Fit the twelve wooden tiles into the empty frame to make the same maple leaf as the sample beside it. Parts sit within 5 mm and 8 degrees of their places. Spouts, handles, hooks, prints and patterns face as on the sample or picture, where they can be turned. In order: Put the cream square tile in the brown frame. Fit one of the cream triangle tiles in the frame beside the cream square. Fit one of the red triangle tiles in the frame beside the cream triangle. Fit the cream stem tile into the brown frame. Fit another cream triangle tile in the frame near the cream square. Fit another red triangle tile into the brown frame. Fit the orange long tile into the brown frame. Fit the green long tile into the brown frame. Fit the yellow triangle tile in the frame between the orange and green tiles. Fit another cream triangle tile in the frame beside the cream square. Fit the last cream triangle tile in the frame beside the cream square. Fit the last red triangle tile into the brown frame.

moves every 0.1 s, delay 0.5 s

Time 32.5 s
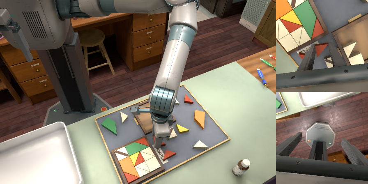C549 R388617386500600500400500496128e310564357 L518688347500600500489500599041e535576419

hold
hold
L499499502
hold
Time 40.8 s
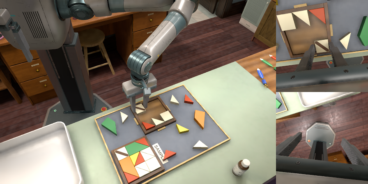C549 R388617387500600500400500496128e310564357 L501684385500600500410500456046e546592453

L479508490500509501500
L490517496
L497519500
L499517501
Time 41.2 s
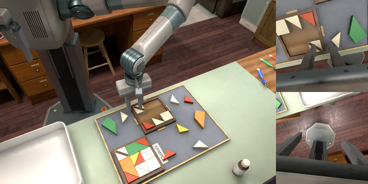C549 R388617387500600500400500496128e310564357 L494681381501600500406501466039e542577440

L499510501
hold
hold
L499499501
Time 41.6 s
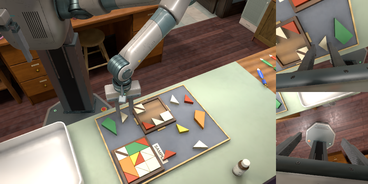C549 R388617387500600500400500496128e310564357 L485683376500600501402501479039e536571426

hold
hold
L499499501500500500484
hold
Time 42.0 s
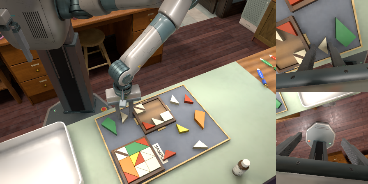C549 R388617387500600500400500496128e310564357 L485688376500600500402500479039e536572424

hold
hold
L503493502499497500493
L512480504499491500500
L523471508500483500504e516508541
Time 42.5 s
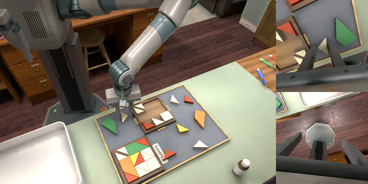C549 R388617387500600500400500496128e310564357 L485688376500600500402500479029e536572424

L535470512500475500500
L542475515501469499500
L540483514501471499500
L533491512501476499500
L526496510501481499500e509547531
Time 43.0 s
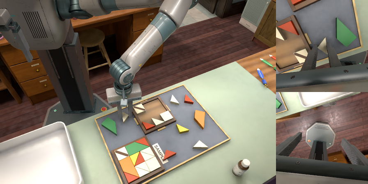C549 R388617386500600500400500496128e310564357 L486686376500600500403500475028e537573427

L523499509500483499500e507571529
L522499508500483499500e502583526
L526501510500481499500
L539504514500472499500
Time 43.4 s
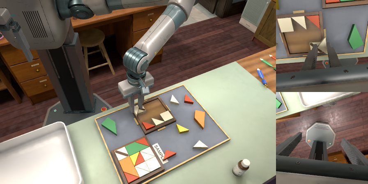C549 R388617387500600500400500496128e310564357 L499678380499600499415499447029e544582447

L548509518501466499500e489558528
L546512518501467499500e492534528
L536511515501475499500
L521507509501486498500
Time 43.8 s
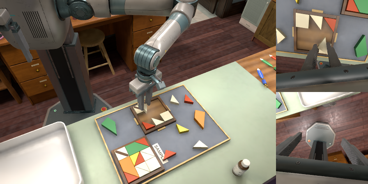C549 R388617387500600500400500496128e310564357 L507677382499600500428499430029e546605458

hold
L502500501500498499500
hold
hold
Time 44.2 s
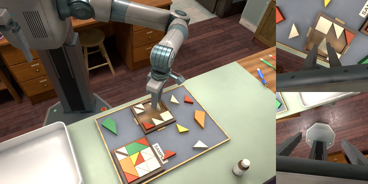C549 R388617387500600500400500496128e310564357 L521679386499600499456499410029e543628468

L499501501
L499504501
L499508501
L500511501
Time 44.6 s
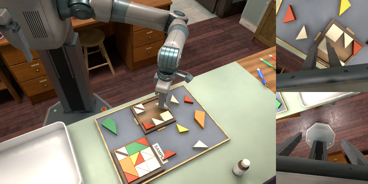C549 R388617387500600500400500496128e310564357 L526681389500600500467500406029e542630470

L501510501
L502508501
hold
hold
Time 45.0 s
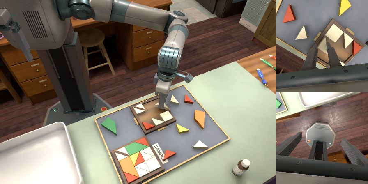C549 R388617387500600500400500496128e310564357 L526682388500600500467500405029e542630471

hold
L499499501
hold
hold
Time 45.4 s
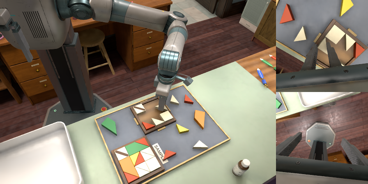C549 R388617387500600500400500496128e310564357 L527686388500600500467500405029e542631471

L499499501500500500510
L499499501500500500505
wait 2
L500492501
L502480502500502500500e503490498
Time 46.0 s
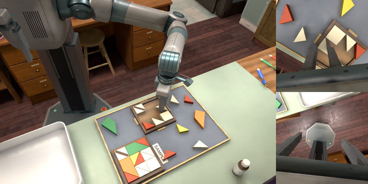C549 R388617387500600500400500496128e310564357 L527686388500600500467500405029e542631471

L510475505500508500500e504485503
L523481510500516500500e502490509
L536491515500524500506e499498516
L546497519500531500500e498498520
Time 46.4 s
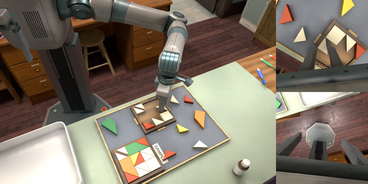C549 R388617387500600500400500496128e310564357 L527686388500600500467500405034e542631471

L551499520500534499500e498498519
L553499521500536499500e498498517
L547500519500532499500
L537501515500525499500
